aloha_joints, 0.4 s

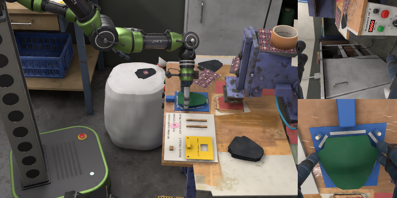R joints 0 21 58 -38 -93 -68, 562 -289 23, 1 -1 -100, 33 94 0, 92, tips 0 -55 145, 12 54 147, -12 55 147. L joints -32 -26 106 -9 -49 16, 427 51 96, 89 -32 -31, -29 10 -95, 126, tips 0 75 145, 12 -74 147, -12 -74 147. Torso joints 693. Base. Camera 46 -1465 1110, 22 73 -65, 95 -30 -1
[-0.562, -0.460, 1.849, -0.149, -0.847, 0.287, 1.00, 0.000, 0.075, 0.145, 0.012, -0.074, 0.147, -0.012, -0.074, 0.147, 0.000, 0.374, 1.005, -0.659, -1.622, -1.183, 0.73, 0.000, -0.055, 0.145, 0.012, 0.054, 0.147, -0.012, 0.055, 0.147, 0.693, 0.000, 0.000, 0.000]

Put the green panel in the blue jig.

[-0.561, -0.460, 1.849, -0.147, -0.846, 0.284, 1.00, 0.000, 0.075, 0.145, 0.012, -0.074, 0.147, -0.012, -0.074, 0.147, -0.003, 0.381, 0.984, -0.653, -1.619, -1.169, 0.62, 0.000, -0.049, 0.146, 0.012, 0.049, 0.147, -0.012, 0.049, 0.147, 0.693, 0.000, 0.000, 0.000]
